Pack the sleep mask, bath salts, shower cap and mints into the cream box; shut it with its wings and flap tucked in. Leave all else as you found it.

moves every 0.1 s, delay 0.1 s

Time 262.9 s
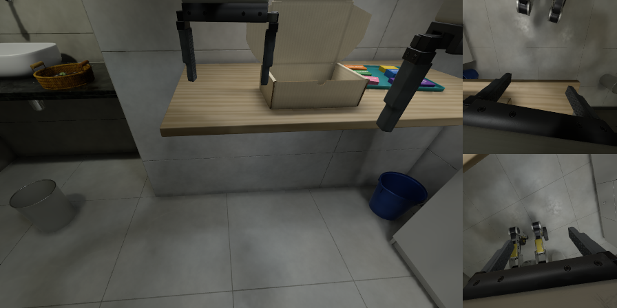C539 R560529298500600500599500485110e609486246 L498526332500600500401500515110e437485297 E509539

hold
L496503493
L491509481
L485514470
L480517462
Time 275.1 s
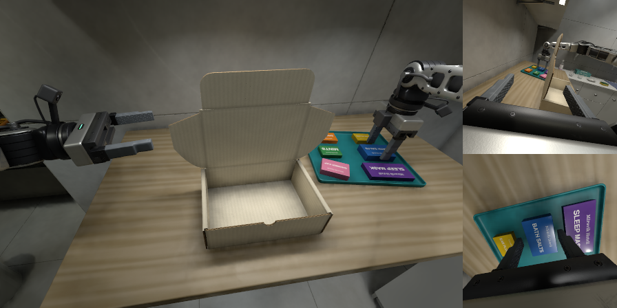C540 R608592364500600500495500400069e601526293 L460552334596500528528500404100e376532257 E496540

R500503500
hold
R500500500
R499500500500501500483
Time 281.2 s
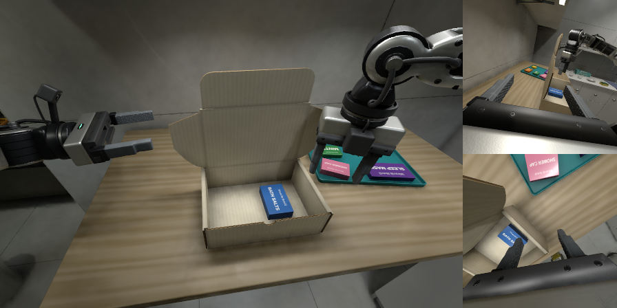C540 R554570318499600500592501460069e613510277 L460552334596500528528500404100e376531257 E496540

R555505522500538499500
R554507527500540499500e507506490
R554508530500540500500e503504496
R555508533500539500500e499501502
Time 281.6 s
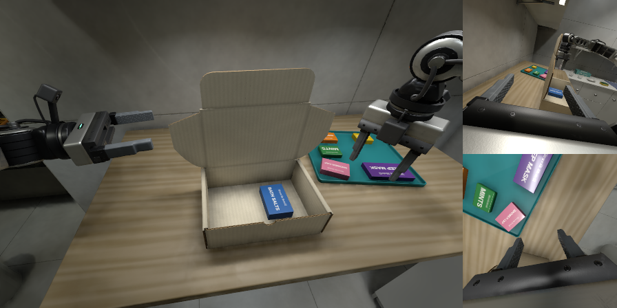C540 R578572327500600500558500418069e620516268 L460552334596500528528500404100e376531257 E496540

R553508534500537499500
R547507532500532499500
R538506526501526499500
R522503516501515499500
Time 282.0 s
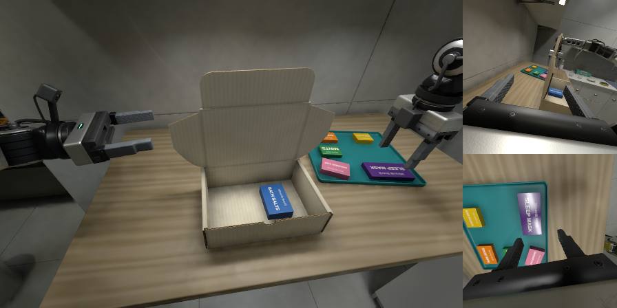C540 R600575340500600499507499400069e618517271 L460551334596500528528500404100e376531257 E496540

hold
hold
hold
R499512501
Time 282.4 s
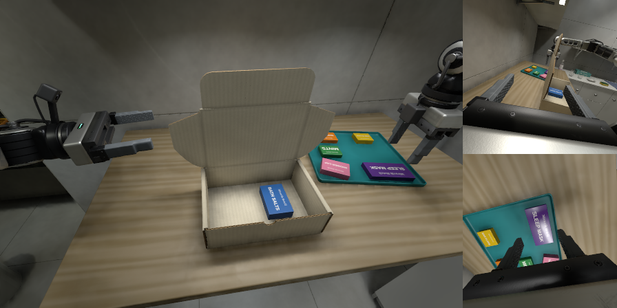C540 R606576344500600500494500400069e617517273 L460551334596500528528500404100e376531257 E496540

R499524501
R499530500
R499529500
R500524500500499500500
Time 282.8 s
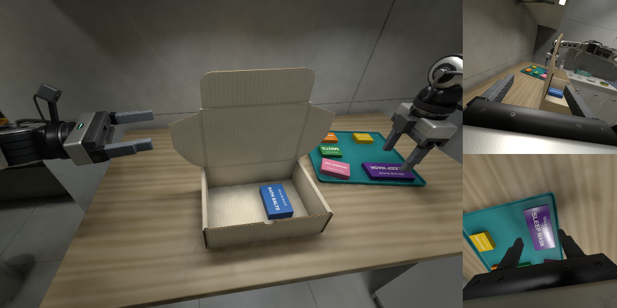C540 R605584345500600500494500400069e617519274 L460551334596500528528500404100e376531257 E496540

R500518500
R500509503
R500503506
R500500506
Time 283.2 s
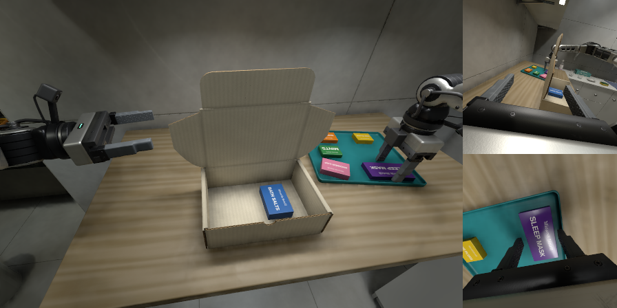C540 R605592345500600500495500400069e617522275 L460551334596500528528500404100e376531257 E496540

R500500503
R500503501
R500506500
R500505500
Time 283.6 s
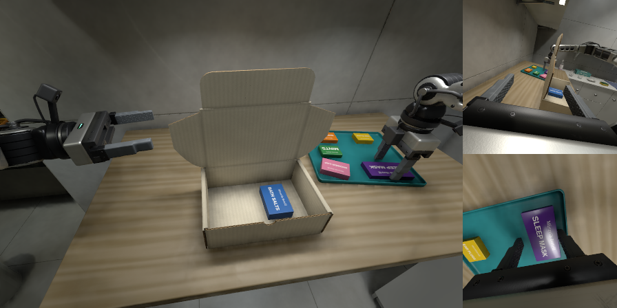C540 R606593347500600500495500400069e616522277 L460551334596500528528500404100e376531257 E496540

hold
hold
R500500500500500500482
hold
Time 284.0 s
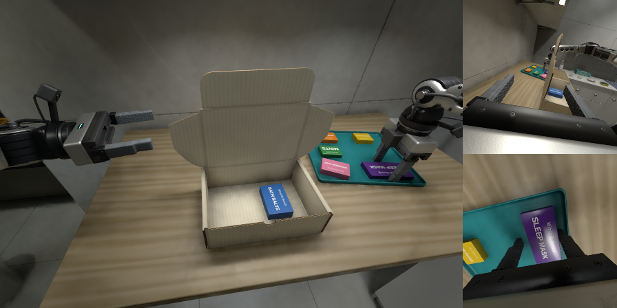C540 R606594347500600500495500400069e616522277 L460551334596500528528500404100e376531257 E496540

hold
hold
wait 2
R500485500
R498469499
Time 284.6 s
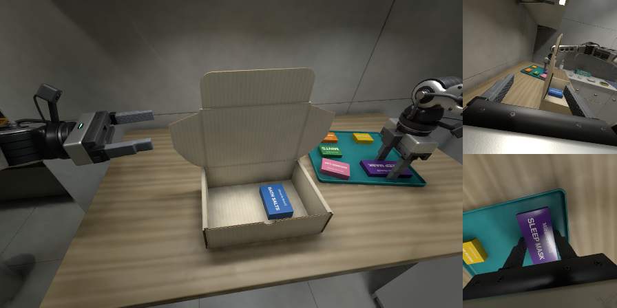C540 R606594346500600500495500400054e616522277 L460551334596500528528500404100e376531257 E496540

R491462494500496500500e503485491
R482465487500490500500
R467474476500482500500
R455483468500475500500
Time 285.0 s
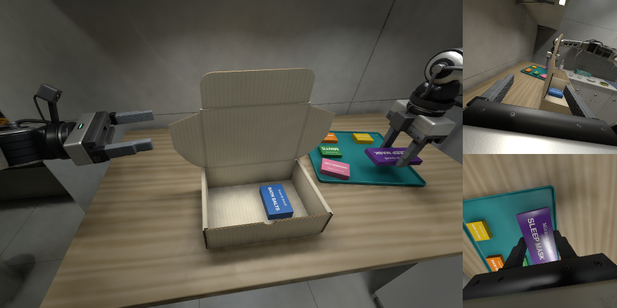C540 R600579343500600500505500400054e617518274 L460552334596500528528500404100e376531257 E496540

R449488464500471500500
R447489464499471500500
R445491467499471500500e497491502
R443492471499471501500e491487510
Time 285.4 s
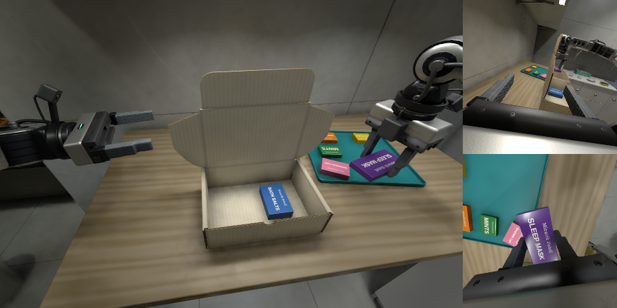C540 R578573328501600501545500410054e620517269 L460552334596500528528500404100e376531257 E496540

R440494476499471501500e485485519
R438495481499470501500e478484527
R436496486499469500500
R435497490499468500500
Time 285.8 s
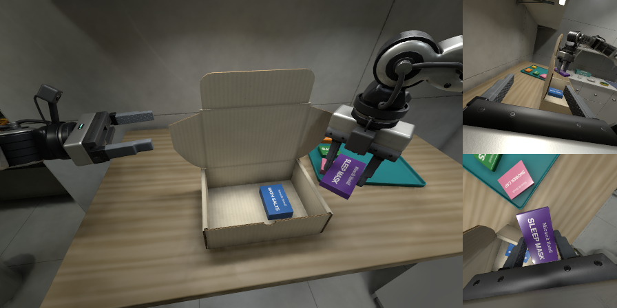C540 R553571318500600500578500438054e614511276 L460552334596500528528500404100e376531257 E496540

R435499493500469501500
R435500496500470501500e452489535
R435500499500471501500e448490532
R435499501500472501500e445495529
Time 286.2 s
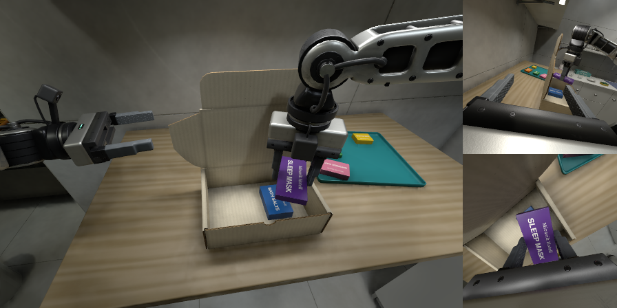C540 R526570316501600500598499479054e596505291 L460552334596500528528500404100e376531257 E496540

R442500501500475501500e450500523
R453500500500479501500e458502516
R473500500500488501500e476501508
hold
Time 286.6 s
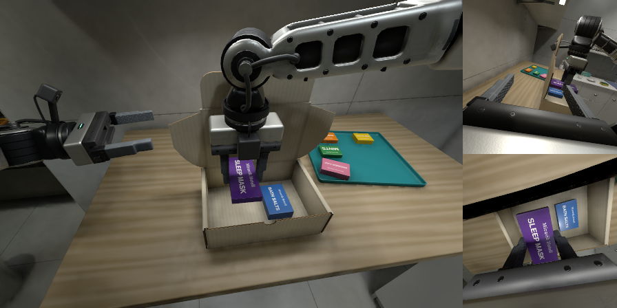C540 R503570316500600500599500513054e575504301 L460552334596500528528500404100e376531257 E496540

R500500501
R501501501500500500500
hold
R500503500
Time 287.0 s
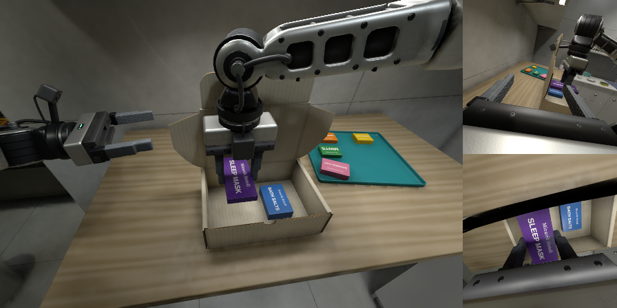C540 R503570316500600500599500514054e573504302 L460552334596500528528500404100e376531257 E496540

R500517500
R500533500
R501544500
R501546500
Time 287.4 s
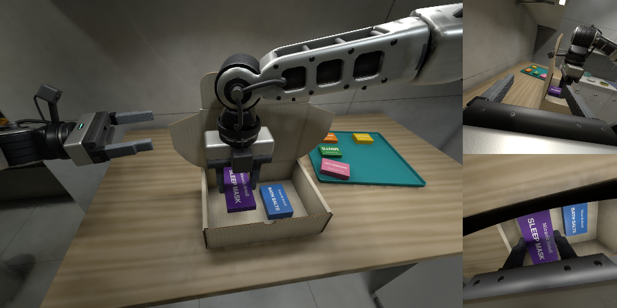C540 R503580316500600500599500514054e572507303 L460552334596500528528500404100e376531257 E496540

R500538500
R500526501
R500513500
hold
